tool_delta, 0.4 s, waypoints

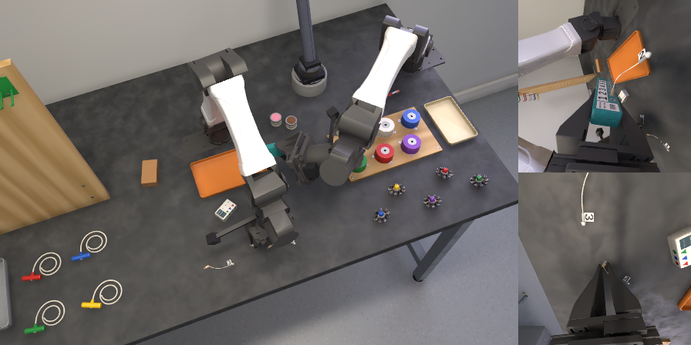R -72 1051 409, 0 100 1, -54 0 84, 11. L -1 922 590, -88 43 19, 36 87 -33, 29. Camera 1863, -5 87 50, 100 6 0

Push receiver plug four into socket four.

R500499500500500500489 L500500500500500500490
